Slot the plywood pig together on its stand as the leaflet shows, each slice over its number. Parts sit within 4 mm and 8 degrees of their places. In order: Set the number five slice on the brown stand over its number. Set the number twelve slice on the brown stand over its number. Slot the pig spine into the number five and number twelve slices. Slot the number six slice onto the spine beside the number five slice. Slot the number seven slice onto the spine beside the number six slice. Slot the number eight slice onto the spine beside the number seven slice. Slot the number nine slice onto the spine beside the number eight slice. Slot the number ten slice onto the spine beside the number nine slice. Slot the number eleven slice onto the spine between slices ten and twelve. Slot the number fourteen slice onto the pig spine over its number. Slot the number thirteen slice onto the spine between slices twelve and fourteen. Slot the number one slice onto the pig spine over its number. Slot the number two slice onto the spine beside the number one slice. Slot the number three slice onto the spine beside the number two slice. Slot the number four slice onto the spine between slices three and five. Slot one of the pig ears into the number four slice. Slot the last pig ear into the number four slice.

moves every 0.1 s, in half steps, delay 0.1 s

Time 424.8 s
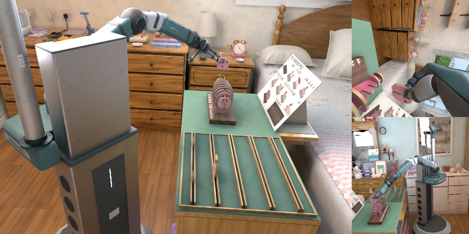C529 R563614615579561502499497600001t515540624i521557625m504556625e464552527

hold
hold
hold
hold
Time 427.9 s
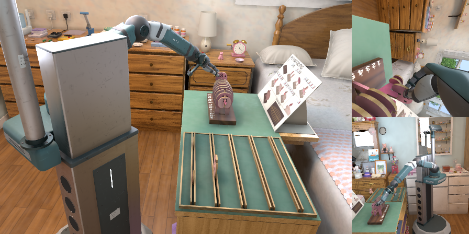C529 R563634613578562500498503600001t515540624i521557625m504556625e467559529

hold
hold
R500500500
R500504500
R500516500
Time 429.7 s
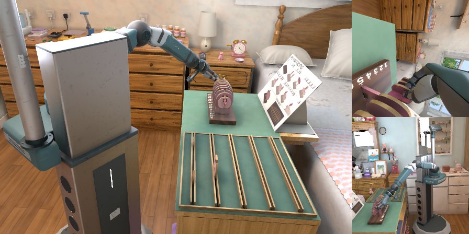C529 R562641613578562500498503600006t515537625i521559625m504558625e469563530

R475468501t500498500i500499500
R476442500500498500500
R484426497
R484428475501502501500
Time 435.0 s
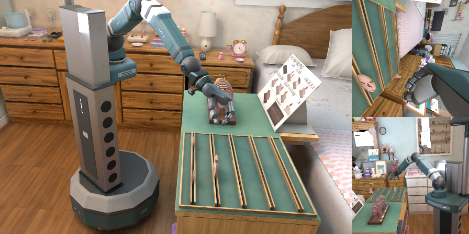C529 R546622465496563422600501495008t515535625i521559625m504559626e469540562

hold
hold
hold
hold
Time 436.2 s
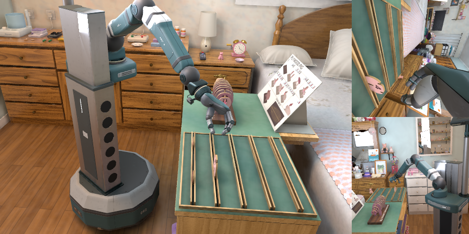C529 R545634464495563423600501494024t515528625i521566625m504567626e472546558

R500568497
R500552500
R500528500
hold
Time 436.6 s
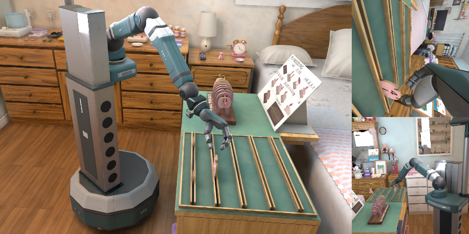C529 R545648463495563423600501494024t515527625i521566625m504567626e475555554

hold
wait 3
R500500503
hold
R502500501
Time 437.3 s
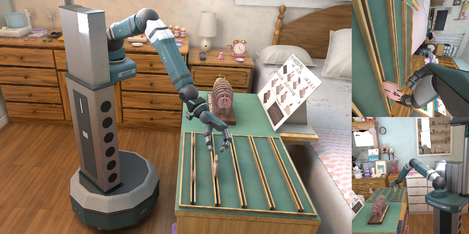C529 R545649464495563422600501494024t515527625i521566625m504567626e475556554

hold
hold
R498520499t500506500i500495500m500494500
R498540499
R498546499501502498500t500506500i500495500m500494500
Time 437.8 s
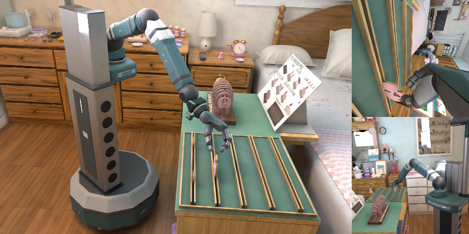C529 R545650464495563422600501494022t515529625i521565625m504566626e475556554

R500534500t500506500i500495500m500494500
R500518500498500499500t500505500i500495500m500494500
Rt500505500i500495500m500494500
Rt500506500i500495500m500494500
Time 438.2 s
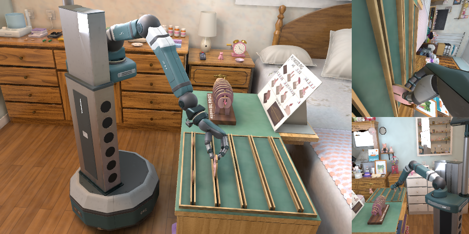C529 R545658463495563423600500494006t515536625i521558626m504557626e477562552

Rt500501499i500495500m500499499
R500500500t500504499i500498500m501497499
Rt501510497i500496498m501496498
Rt502517495i499493497m500494498
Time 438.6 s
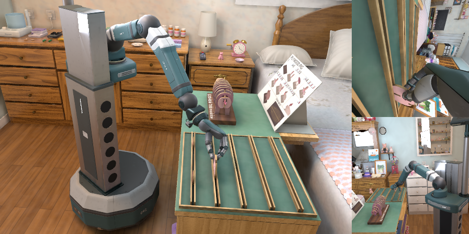C529 R545658463495563422600500494003t515537625i521555626m504555626e477562552

Rt502519493i499490496m500493497
hold
R500498500
R500490500i499490496
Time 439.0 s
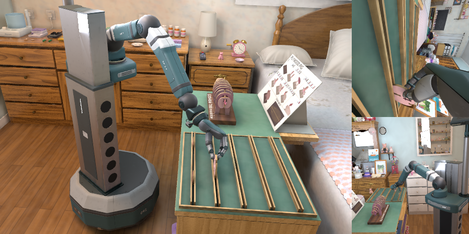C529 R545658463495563422600500494001t515539625i521555626m504555626e477562552

R500478500
R499462502
R500446500
R504424501
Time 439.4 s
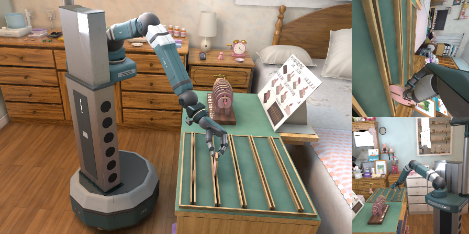C529 R545654464496563422600500494001t515539625i521555626m504555626e476559553

R512410502
R526406506500496500500
R545410508500494500500
R564418511498492499500
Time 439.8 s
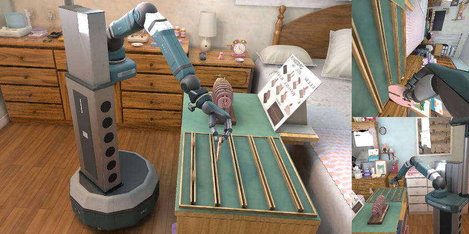C529 R548637464497563422600500495000t515539625i521555626m504554626e473549557

R574428511498492499500
R578434512497490497500
R577438514497490497500
R570446513500492497500
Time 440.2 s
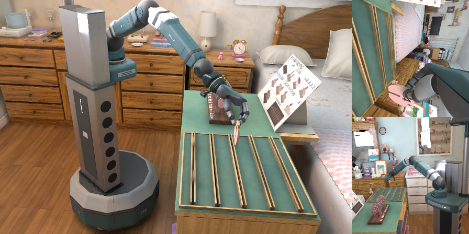C529 R562621466502562422600499501000t515539625i521555626m504554626e476548561

R555458511500494497500
R535476508
hold
hold
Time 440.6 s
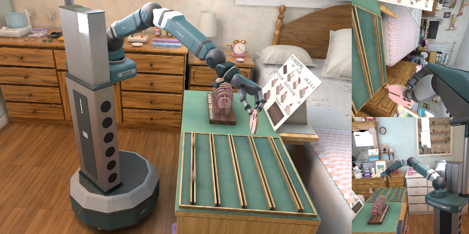C529 R574612468506561421600497506000t515540625i521555626m504554626e480551562

hold
B499500502
B496500506
B491500513
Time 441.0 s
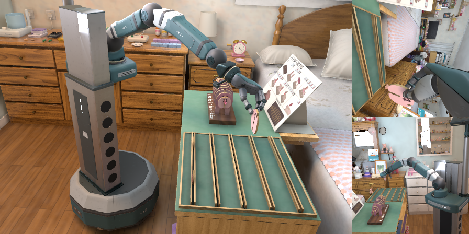C529 R575612469507561421600497506000t515540625i521555626m504554626e480551562

B485500518
B479500523
R500498500 B474500527
B470500533
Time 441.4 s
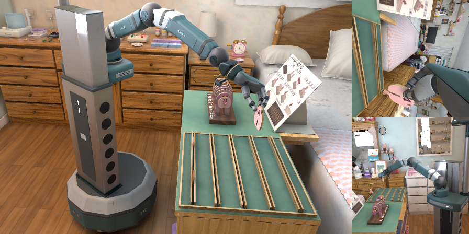C529 R580612476512561422599497513000t515540625i521555626m504554626e479551562

B466499538
B461499545
B456499551
R500500500t501516494i499489495m501493496 B453499557
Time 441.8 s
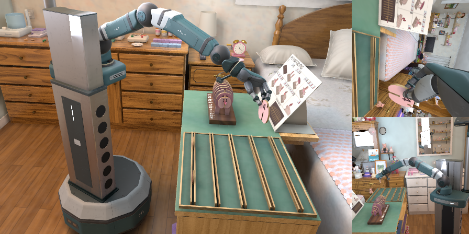C529 R586612488522561424596497526000t515540625i521555626m504554626e475551560

B450498564
B447498570
R498500501 B443498575
R499500498500500500500 B441497578
